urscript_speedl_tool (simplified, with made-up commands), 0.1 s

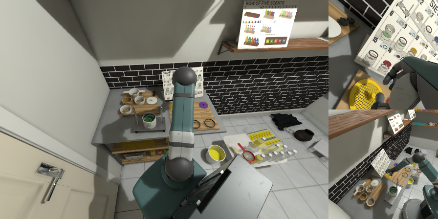R 96 745 726, 0 100 5, 9 -5 99, 12, tips 18 28 106, 18 66 108, 6 44 74. Base. Head -39 49. Camera 1598, 0 75 66, 100 0 0

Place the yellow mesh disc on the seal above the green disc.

speedl(in_tool([0.000, 0.000, 0.000, 0.00, 0.00, 0.00]), a=5)
rq_move(223)
set_thumb([0.000, 0.000, 0.000])
set_index([0.000, 0.000, 0.000])
set_middle([0.000, 0.000, 0.000])
set_base([0.000, 0.000, 0.00])
set_head([0.00, 0.00])
